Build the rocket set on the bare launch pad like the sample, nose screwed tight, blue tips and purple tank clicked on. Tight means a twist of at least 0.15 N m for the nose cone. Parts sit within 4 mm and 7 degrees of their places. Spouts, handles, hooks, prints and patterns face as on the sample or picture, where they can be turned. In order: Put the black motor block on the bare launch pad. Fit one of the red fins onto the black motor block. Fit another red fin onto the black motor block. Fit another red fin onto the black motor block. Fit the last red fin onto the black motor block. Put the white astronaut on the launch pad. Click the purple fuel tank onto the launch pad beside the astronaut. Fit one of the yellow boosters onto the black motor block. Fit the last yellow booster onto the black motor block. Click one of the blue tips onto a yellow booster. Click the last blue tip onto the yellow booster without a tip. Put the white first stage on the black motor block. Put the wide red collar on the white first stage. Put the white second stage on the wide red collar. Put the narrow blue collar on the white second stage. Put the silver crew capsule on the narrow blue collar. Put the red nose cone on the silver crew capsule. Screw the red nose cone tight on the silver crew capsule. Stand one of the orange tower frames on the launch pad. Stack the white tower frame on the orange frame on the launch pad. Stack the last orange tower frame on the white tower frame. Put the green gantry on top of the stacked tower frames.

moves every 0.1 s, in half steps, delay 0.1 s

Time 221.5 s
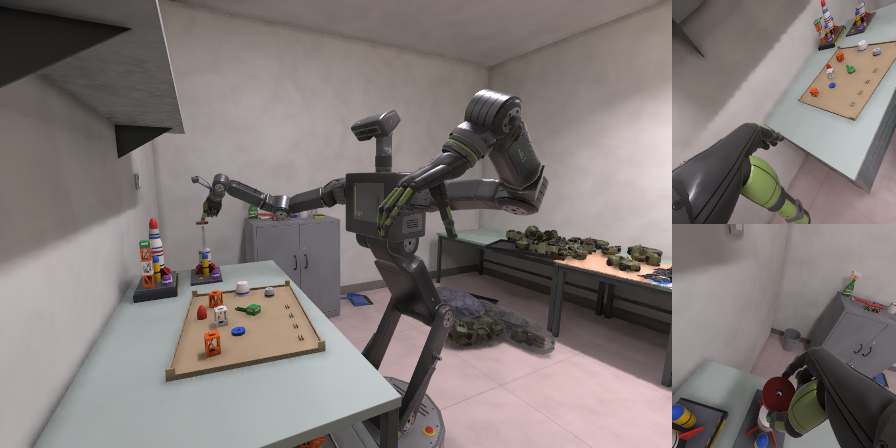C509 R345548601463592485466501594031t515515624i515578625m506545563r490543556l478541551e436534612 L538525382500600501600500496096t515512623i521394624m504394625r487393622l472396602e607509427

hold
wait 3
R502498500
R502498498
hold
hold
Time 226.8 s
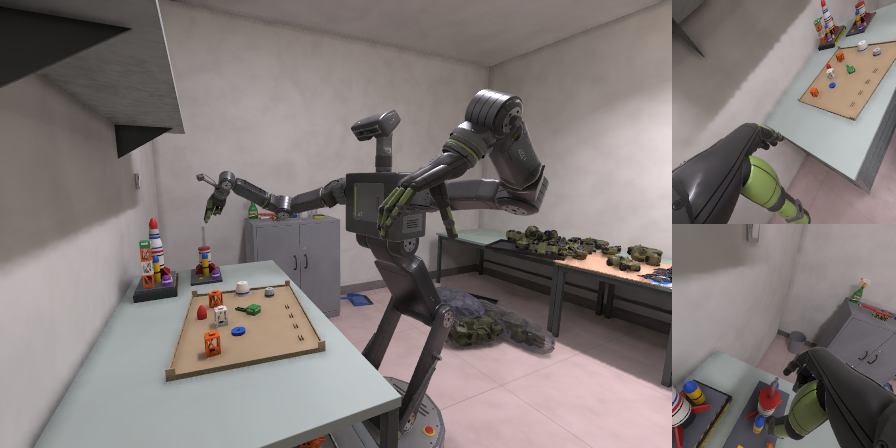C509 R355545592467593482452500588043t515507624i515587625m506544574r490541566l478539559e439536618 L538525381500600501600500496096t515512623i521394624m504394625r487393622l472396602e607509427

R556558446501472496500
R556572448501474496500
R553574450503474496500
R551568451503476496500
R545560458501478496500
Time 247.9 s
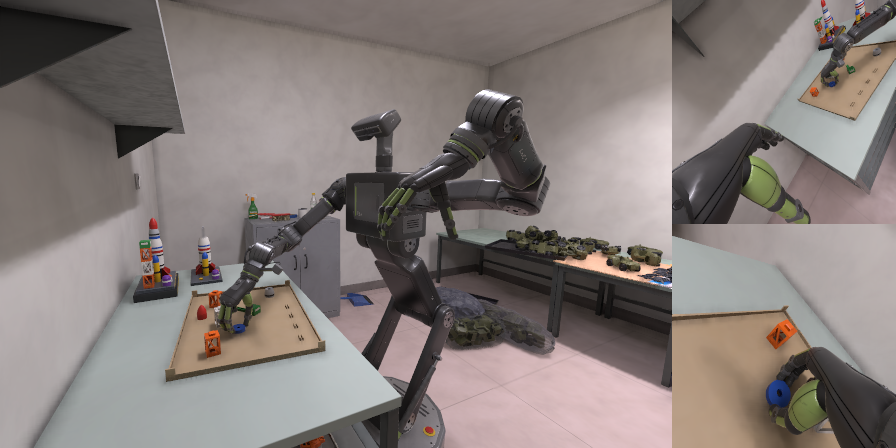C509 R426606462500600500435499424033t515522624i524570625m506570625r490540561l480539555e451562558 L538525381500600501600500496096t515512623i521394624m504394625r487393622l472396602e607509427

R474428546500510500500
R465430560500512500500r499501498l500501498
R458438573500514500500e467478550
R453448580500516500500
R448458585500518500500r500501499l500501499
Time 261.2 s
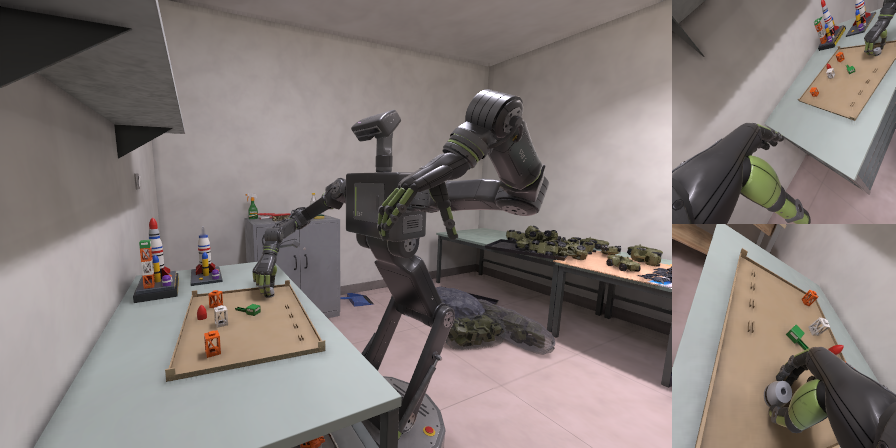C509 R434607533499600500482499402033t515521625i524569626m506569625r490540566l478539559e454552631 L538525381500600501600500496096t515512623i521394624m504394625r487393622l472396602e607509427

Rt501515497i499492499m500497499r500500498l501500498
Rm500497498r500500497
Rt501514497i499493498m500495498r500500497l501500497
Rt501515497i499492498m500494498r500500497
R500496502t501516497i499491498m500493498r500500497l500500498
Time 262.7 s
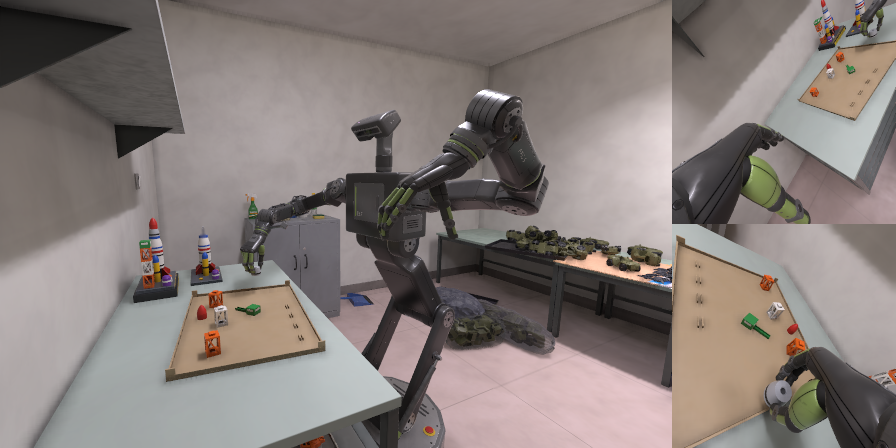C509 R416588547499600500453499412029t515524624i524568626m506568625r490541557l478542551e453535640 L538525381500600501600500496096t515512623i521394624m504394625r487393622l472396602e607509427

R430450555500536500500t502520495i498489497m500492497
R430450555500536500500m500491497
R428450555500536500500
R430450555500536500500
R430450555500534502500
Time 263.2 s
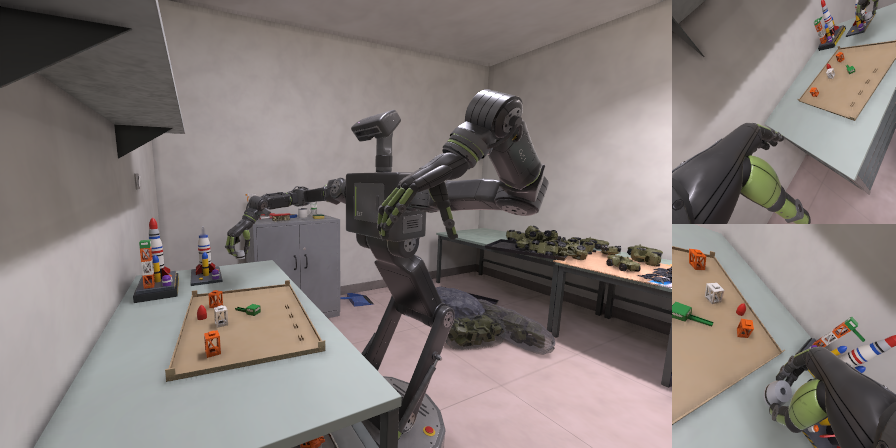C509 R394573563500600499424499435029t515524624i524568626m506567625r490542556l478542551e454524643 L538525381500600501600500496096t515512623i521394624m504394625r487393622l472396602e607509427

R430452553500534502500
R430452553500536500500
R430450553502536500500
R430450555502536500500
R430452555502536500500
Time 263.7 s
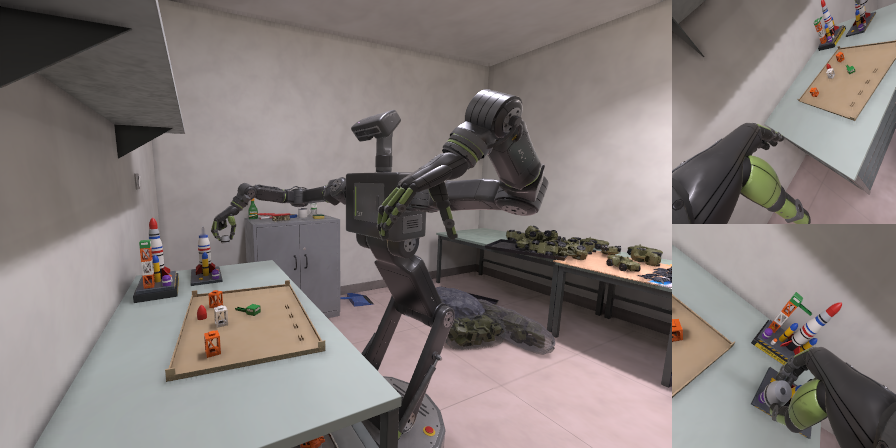C509 R377561577499600499408499462029t515524624i524568626m506567625r490542556l478542551e452526641 L538525382500600501600500496096t515512623i521394624m504394625r487393622l472396602e607509427

R430450553500536502500
R430450553500536502500
R430458553502536500500
R430464551502534500500
R437476546502530502500
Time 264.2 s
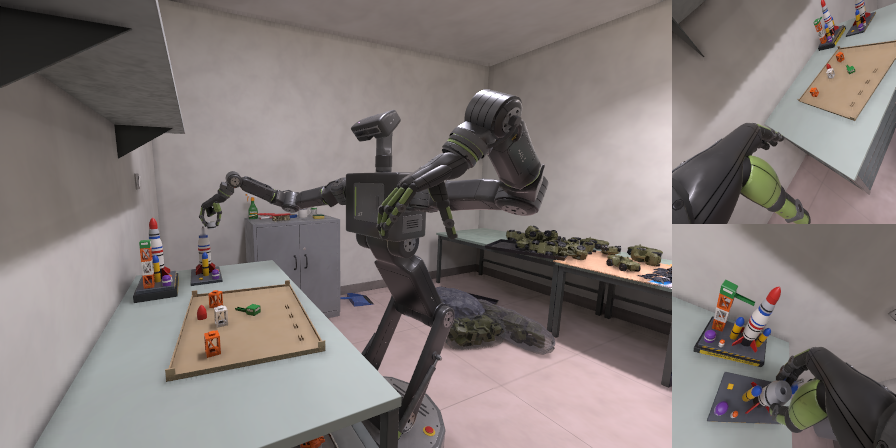C509 R357548592500600498400500496029t515524624i524568626m506567625r490542556l478542551e443530628 L538525382500600501600500496096t515512623i521394624m504394625r487393622l472396602e607509427

R449488541502526502500
R463498529504520503500
R476502518504512503500
R488502510502506502500
hold
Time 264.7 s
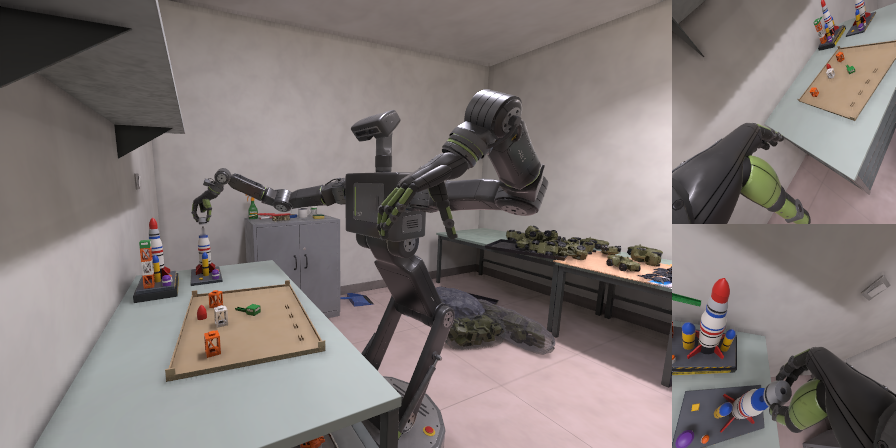C509 R344546601499600498402500517029t515524624i524568626m506567625r490542556l478542551e437527617 L538525382500600501600500496096t515512623i521394624m504394625r487393622l472396602e607509427

hold
hold
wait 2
R504496501
hold
hold
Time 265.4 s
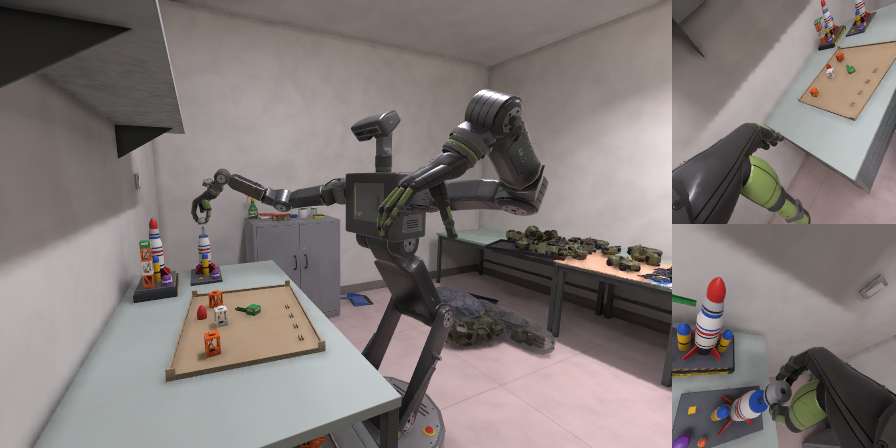C509 R344546601499600499402499518029t515524624i524568626m506567625r490542556l478542551e437527617 L538525382500600501600500496096t515512623i521394624m504394625r487393622l472396602e607509427

hold
R502500500
R502504500
R502508500498500500500
R504508503
R504510503
R502508500
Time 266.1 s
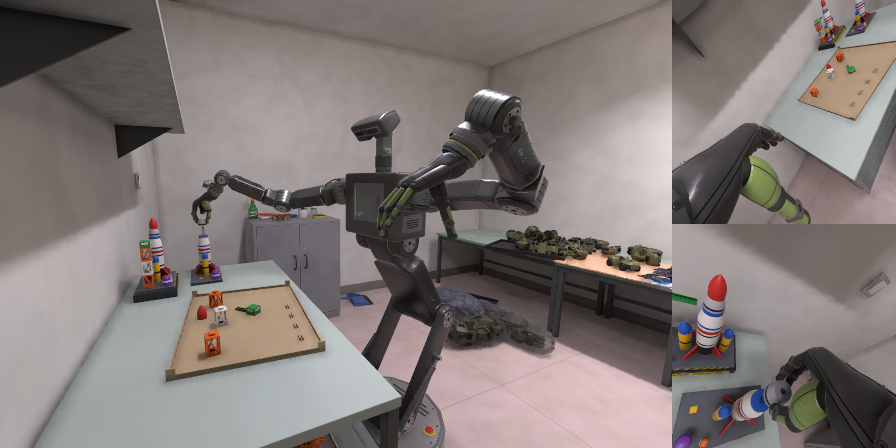C509 R344548601499600498402499518029t515524624i524568626m506567625r490542556l478542551e437528618 L538525382500600501600500496096t515512623i521394624m504394625r487393622l472396602e607509427

R502506500
R502504500
hold
hold
R502500502
R502510502
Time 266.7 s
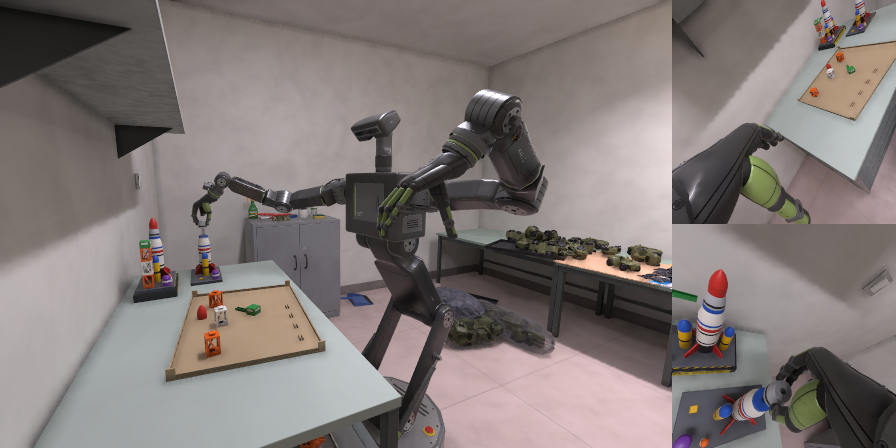C509 R344550601499600498402499518029t515524624i524568626m506567625r490542556l478542551e437529618 L538525382500600501600500496096t515512623i521394624m504394625r487393622l472396602e607509427

R502524500
R502534500
R502538502
R502528502
R504514501
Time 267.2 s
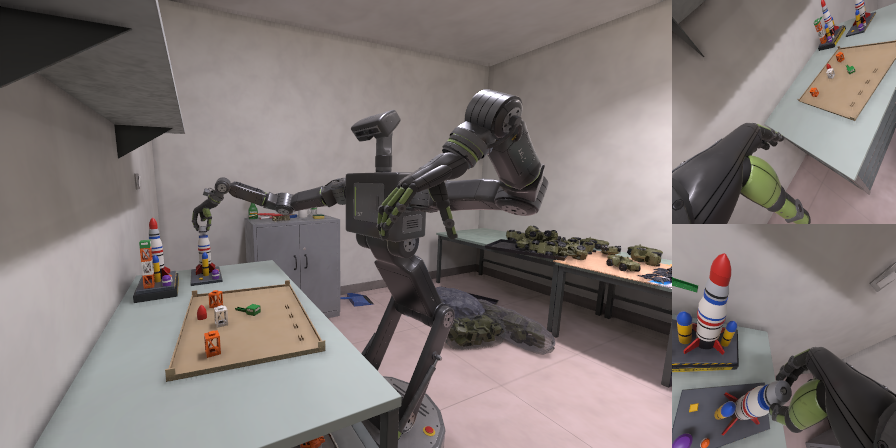C509 R344558601499600498402500518029t515524624i524568626m506567625r490542556l478542551e439532619 L538525382500600501600500496096t515512623i521394624m504394625r487393622l472396602e607509427

hold
hold
hold
Rt501515497i499491498m500494498
Rt500505499i500497499m500498499
Rt500499500i500501500m500501500
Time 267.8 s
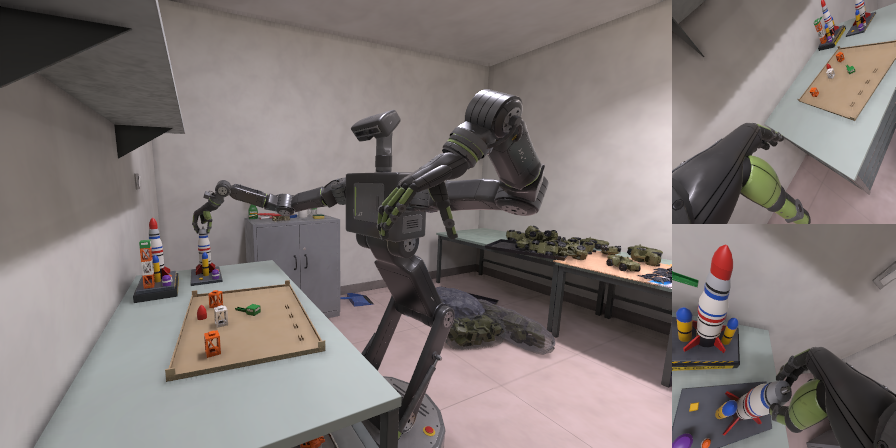C509 R344559601499600498402499518029t515524624i524568626m506568625r490542556l478542551e439533620 L538525382500600501600500496096t515512623i521394624m504394625r487393622l472396602e607509427

Rt500497500i500503500m500503500
Rt500495500i499505500m500505500
Rt500493500i499508500m500509500r500500503l501498503
Rt500496500i500506500m500506500r500499504l500499503
Ri500502500r500498507l501498505
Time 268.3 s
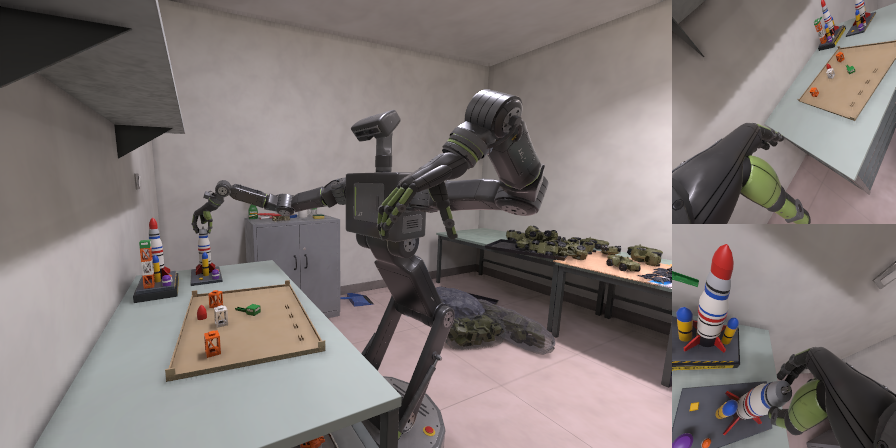C509 R344560601499600498402499518041t515518625i524575626m506574625r490542557l478541552e439533620 L538525382500600501600500496096t515512623i521394624m504394625r487393622l472396602e607509427

R502496502t500501500r500500504l500499503
R502486500m500499500r500500503
R503474496500498500500r500500502l500500502
R510462482500494500500r500500502
R517458465500490500500r500500502e496488497
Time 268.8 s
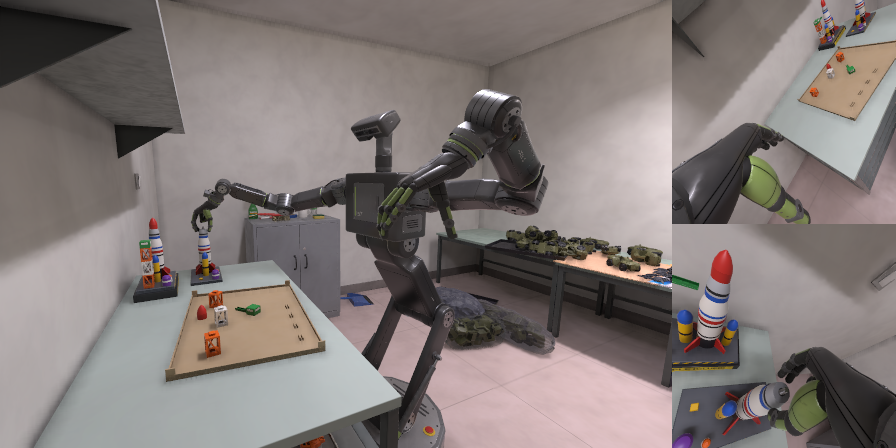C509 R344556600499600498401499517044t515517625i524577626m506576625r490541564l478540557e438531619 L538525382500600501600500496096t515512623i521394624m504394625r487393622l472396602e607509427

R523468446500486502500l501500501e498494500
R531484431500482500500r500499501l501500501
R537506420500478500500r500499501
R538522412498476500500l500500501
R539532410498476500500
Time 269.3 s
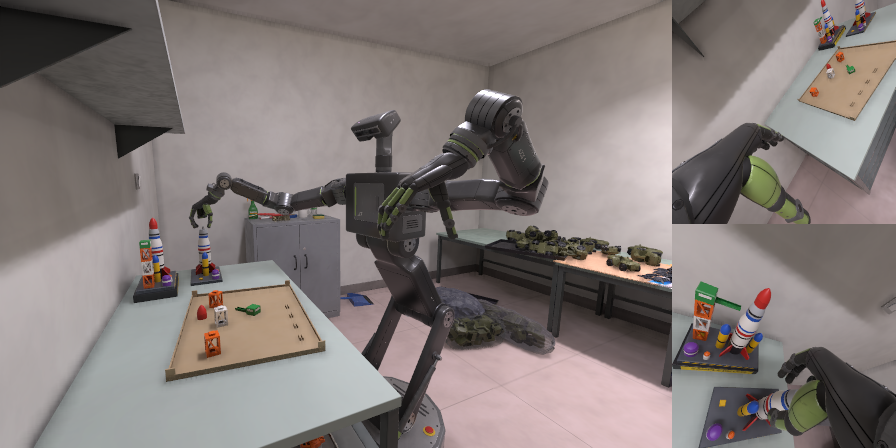C509 R351552585499600499400499503044t515517625i524577626m506576625r490540566l479540559e438532619 L538525382500600501600500496096t515512623i521394624m504394625r487393622l472396602e607509427

R537536410500476500500
R538538412500476498500
R538536412500476498500
R538536412500476500500
R538536412500476500500
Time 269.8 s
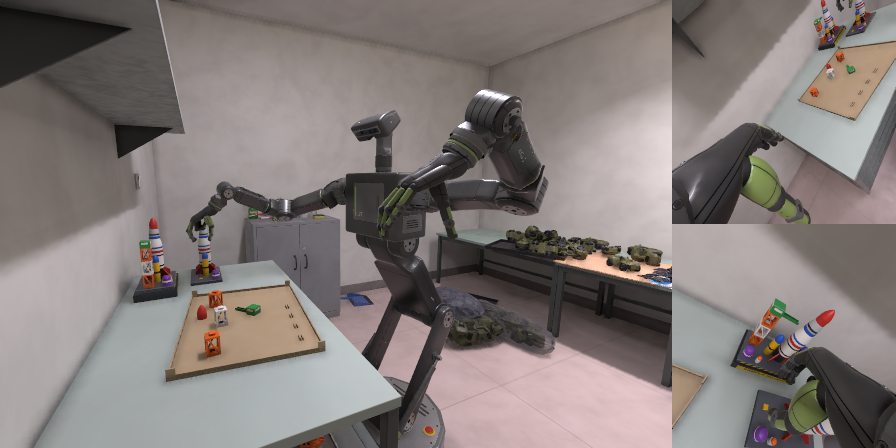C509 R361562559500600499402499480044t515517625i524577626m506576625r490540566l478539559e438540613 L538525381500600501600500496096t515512623i521394624m504394625r487393622l472396602e607509427

R538538412498476500500e497522465
R539538410498476500500e497520463
R536536412500476500500
R536534412500476500500
R538536412500476502500
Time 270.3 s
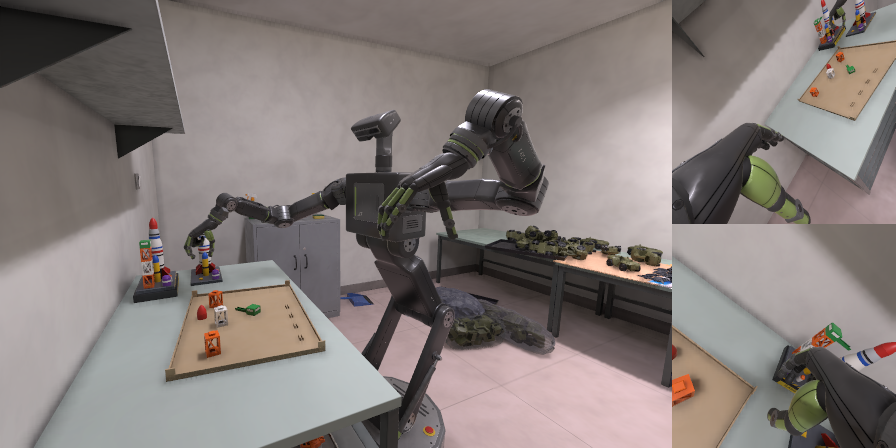C509 R371573534500600499409500458044t515517625i524577626m506576625r490540566l478540559e438546603 L538525381500600501600500496096t515512623i521394624m504394625r487393622l472396602e607509427

R538538412500478502500
R538536412500478500500
R538536412498476500500
R536536412498476500500
R536536415500476500500
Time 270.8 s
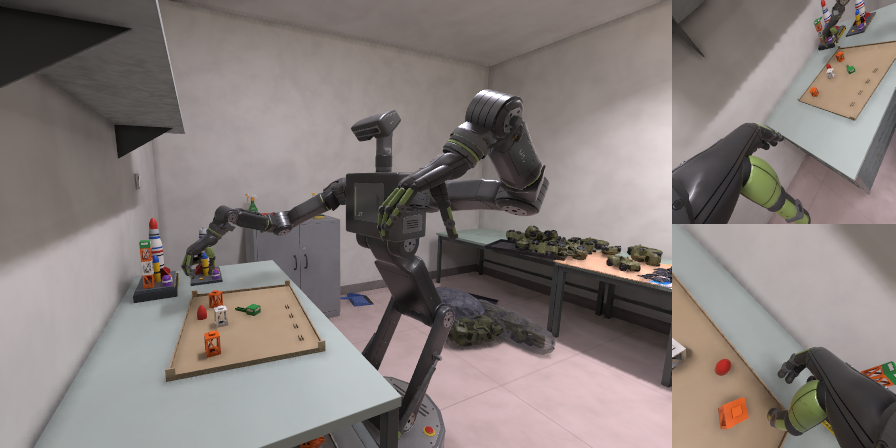C509 R382585505500600499423499436044t515517625i524577626m506576625r490540566l478540559e439553584 L538525381500600501600500496096t515512623i521394624m504394625r487393622l472396602e607509427

R532530425500478502500
R529526437500482502500
R521518455500488500500
R514512472498492500500
R504504489
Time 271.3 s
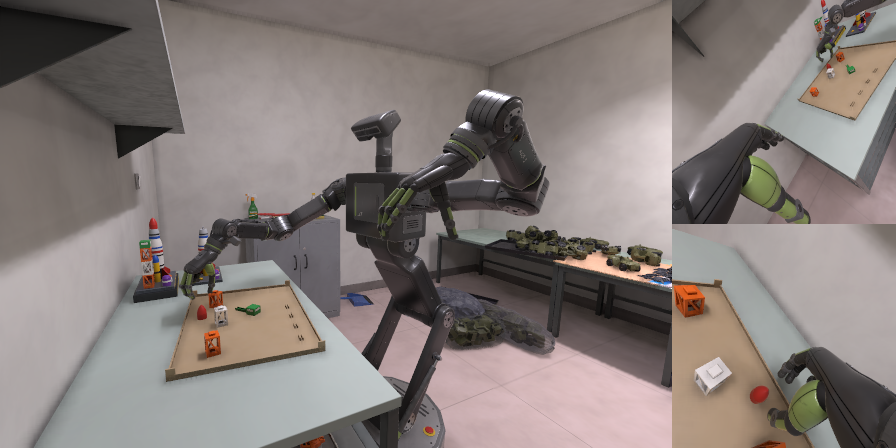C509 R389592488500600500434500425044t515517625i524577626m506576625r490540566l478540559e441554573 L538525381500600501600500496096t515512623i521394624m504394625r487393622l472396602e607509427

hold
hold
hold
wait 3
R499498506
hold
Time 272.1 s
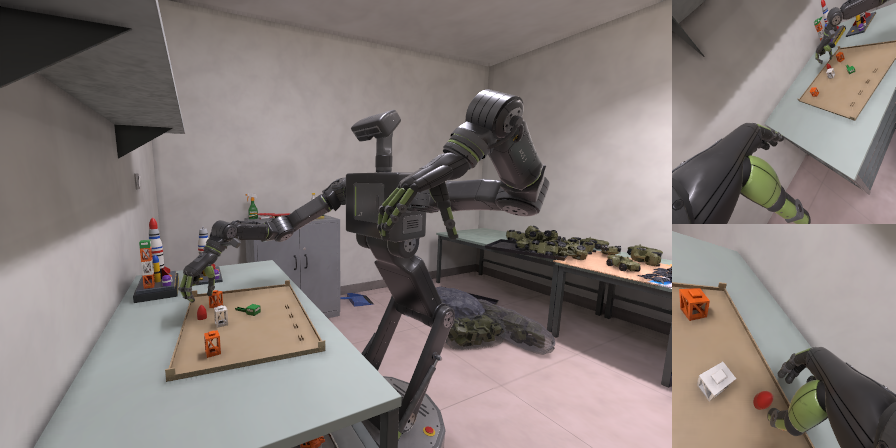C509 R389593486500600499435499424044t515517625i524577626m506576625r490540566l478540559e441554572 L538525381500600501600500496096t515512623i521394624m504394625r487393622l472396602e607509427

hold
hold
R502506502
R502516502
R502532502
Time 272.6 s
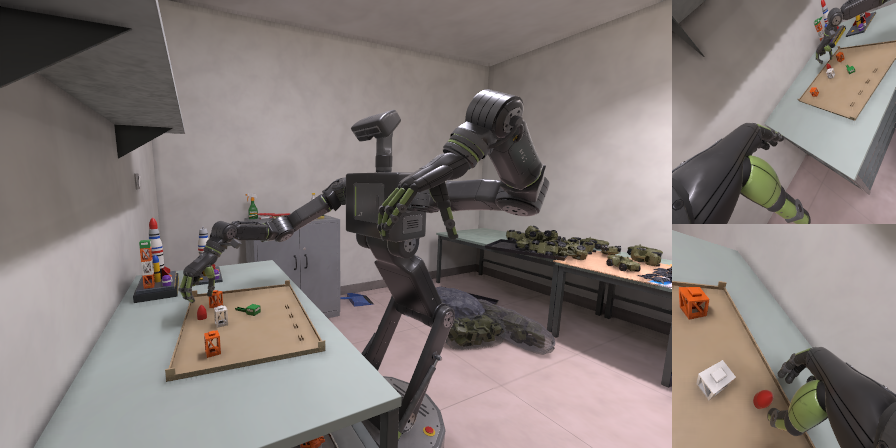C509 R389595486500600499435499424044t515517625i524577626m506576625r490540566l478540559e442555572 L538525381500600501600500496096t515512623i521394624m504394625r487393622l472396602e607509427

R502546502
R502550502
R502546502
R502532502
R502516502
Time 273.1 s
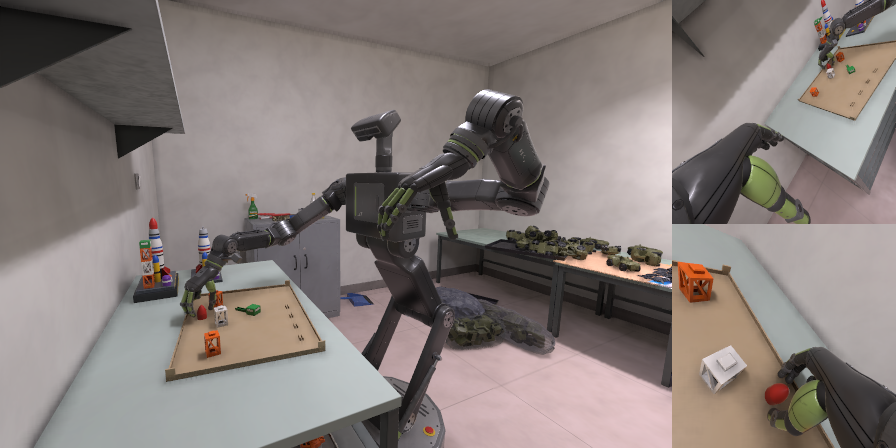C509 R389606486500600499435499424044t515517625i524577626m506576625r490540566l478540559e444558571 L538525381500600501600500496096t515512623i521394624m504394625r487393622l472396602e607509427

hold
hold
R500498502
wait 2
Rt500505500i500494500m500495500
hold
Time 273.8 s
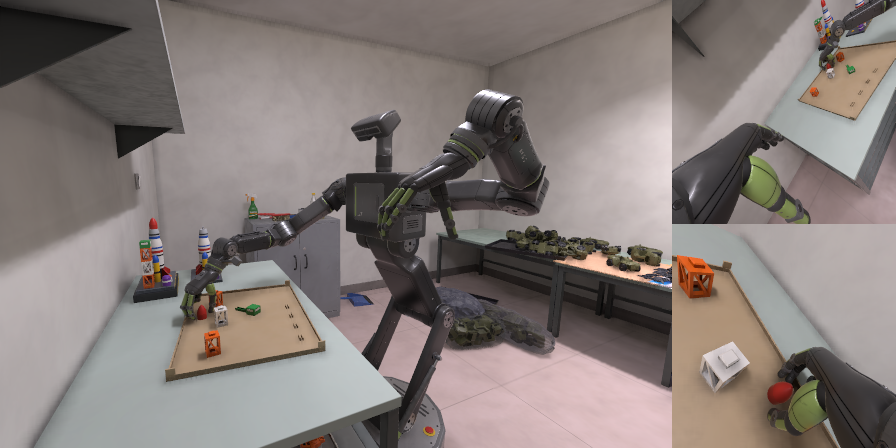C509 R389608486500600499435499424044t515517625i524576626m506576625r490540566l478540559e445559570 L538525381500600501600500496096t515512623i521394624m504394625r487393622l472396602e607509427

Rt500505500i500494500m500495500
Rt500505500i500494500m500495500
Rt500505500i500494500m500495500
Rt500505500i500493500m500495500
Rt500505500i500493500m500495500
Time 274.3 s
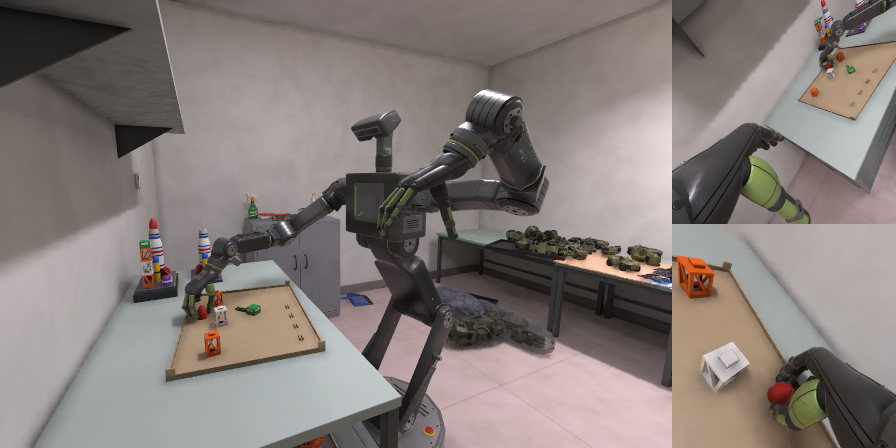C509 R389608486500600499435499424027t515525625i524566626m506567625r490540566l478540559e445559570 L538525381500600501600500496096t515512623i521394624m504394625r487393622l472396602e607509427

Rt500500499i500499499m500495500
Rt501506498i499496498m500499499
Rt502515496i499493498m500497498r500500498l501500498
Rt502521495i499490498m500494497r500500497
Rt502519495i498490497r500500497l501500497
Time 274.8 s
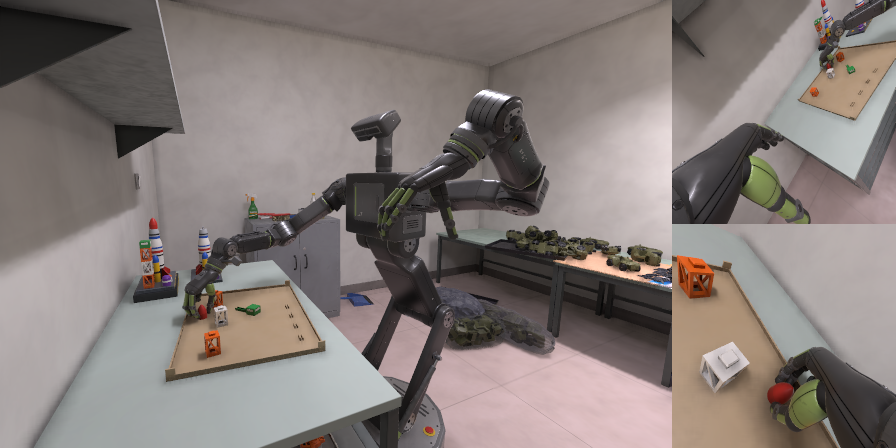C509 R389608486500600499435499424023t515526624i524564626m506565625r490540565l479540558e445559570 L538525381500600501600500496096t515512623i521394624m504394625r487393622l472396602e607509427

Rm499492497r500500497
Rr500500497l500500498
R500496502r500500497l500500498
R499484504e491490502
R500468508500502500500i499489497m500493497r500501497l500501498
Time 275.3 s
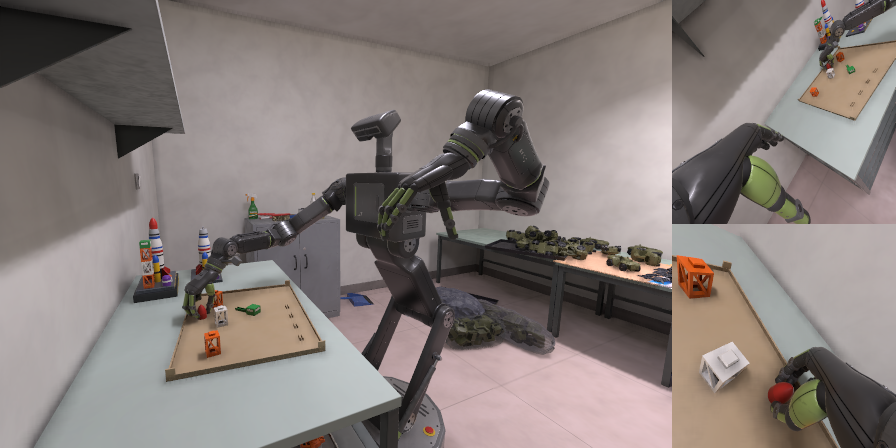C509 R389607486500600499435499424022t515527624i524564626m506565625r490540560l479540554e444558571 L538525381500600501600500496096t515512623i521394624m504394625r487393622l472396602e607509427

R498448522500504500500
R497434534500506500500r500501497l500501498
R493422552500508500500
R493418566500510500500
R491416574500514498500t502520494i498488496m500491497r500501499l500501499
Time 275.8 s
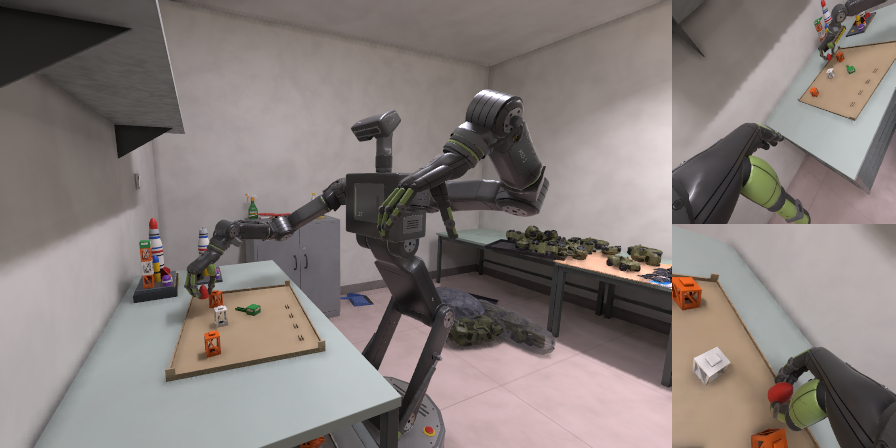C509 R388591495499600499431499428022t515527624i525564626m506565625r490541557l478541552e441555579 L538525381500600501600500496096t515512623i521394624m504394625r487393622l472396602e607509427

R493418574500514498500
R493418576500514500500r500502499
R491418576500514500500
R491418576500512498500
R491418576500512498500
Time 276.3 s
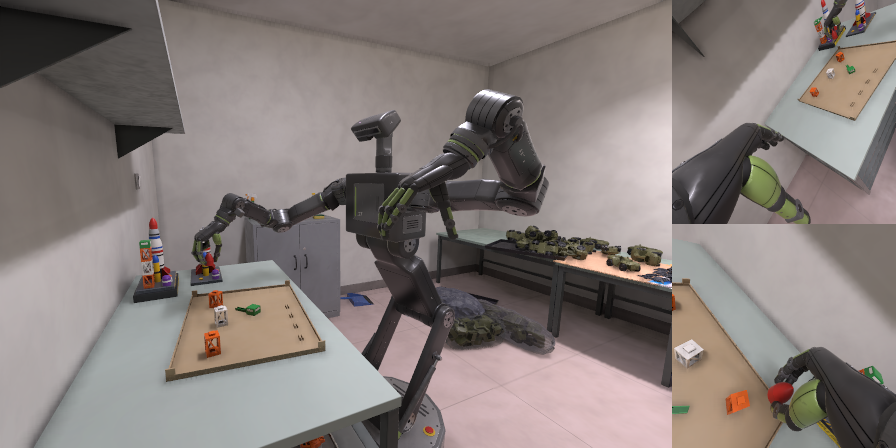C509 R386568515499600499422499438022t514527624i525563626m506565625r490543556l478542551e437549594 L538525381500600501600500496096t515512623i521394624m504394625r487393622l472396602e607509427

R491418576500514498500e491458543
R491420574500514500500
R492426570500512500500
R494436560500510498500
R495452544500508498500
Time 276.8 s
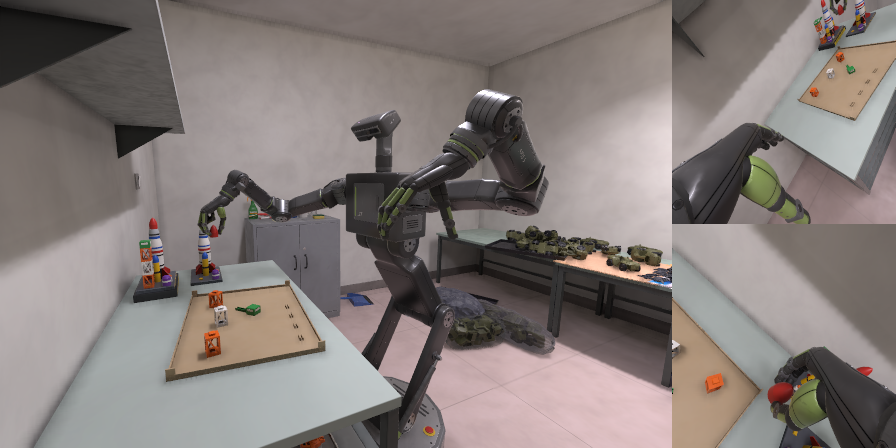C509 R384547535499600499415499447022t514527624i525563626m506565625r490543556l478542551e436539606 L538525381500600501600500496096t515512623i521394624m504394625r487393622l472396602e607509427

R499470526500504500500
R499486514
hold
hold
R502498502
hold
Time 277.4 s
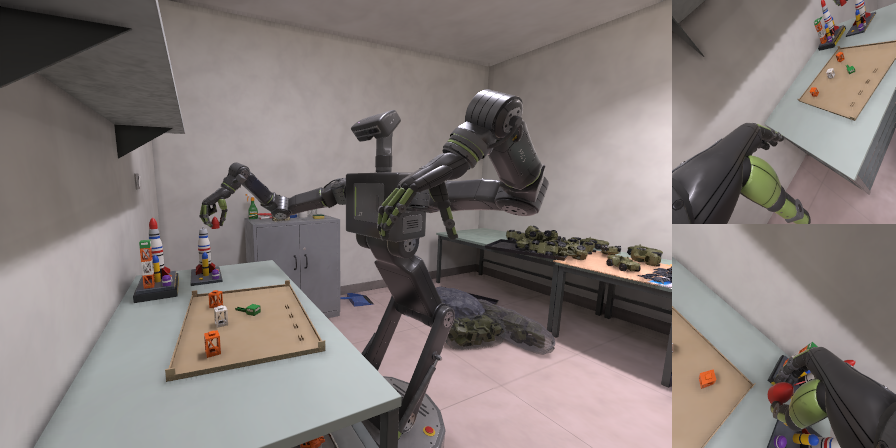C509 R383542540500600499413499450022t514527624i525563626m506565625r490543556l478542551e435535609 L538525381500600501600500496096t515512623i521394624m504394625r487393622l472396602e607509427

Rt504520494 B498495502
B496487504
B493478507
B490470510
B488462512
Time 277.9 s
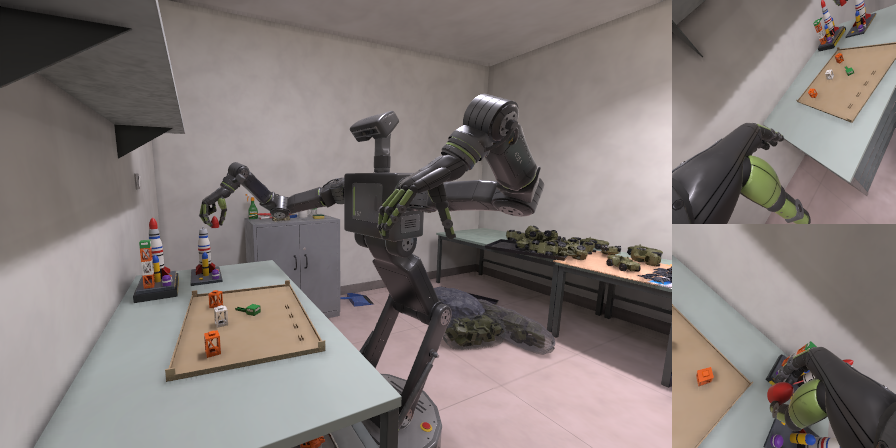C509 R382542543500600499414499448022t515527624i525564626m506564625r490543556l478542551e433535613 L539525387500600501600500497096t515512623i521394624m504394625r487393622l472396602e607509432

B486455514
B484448516
B483444518
B482440520
B481437521
